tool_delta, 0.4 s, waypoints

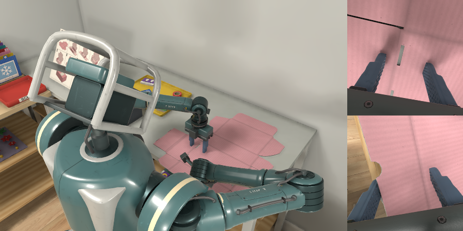R 93 860 741, 11 84 52, 57 -49 66, 71. L 86 867 940, 0 100 0, 76 0 -65, 56. Base. Camera 882, -1 60 80, 100 2 0

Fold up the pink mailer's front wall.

R504545481517499505499 L500500508500500501500 B500500500
